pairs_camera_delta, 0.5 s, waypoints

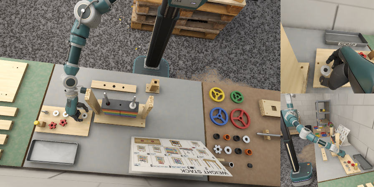R -321 123 866, 33 50 80, -41 84 -36, 26, tips 15 19 124, 15 75 125, 6 44 75, -10 40 66, -21 39 60. Base. Camera 933, 10 -34 -93

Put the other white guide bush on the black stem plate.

position x=+0 y=+1 z=+2 grip=-11 thumb thumb_x=+0 thumb_y=+7 thumb_z=+0 index index_x=+0 index_y=-8 index_z=+0 middle middle_x=+0 middle_y=+0 middle_z=+0 ring ring_x=+0 ring_y=+0 ring_z=+0 little little_x=+0 little_y=-1 little_z=+0 | base forward=+0 left=+0 turn_left=+0.0
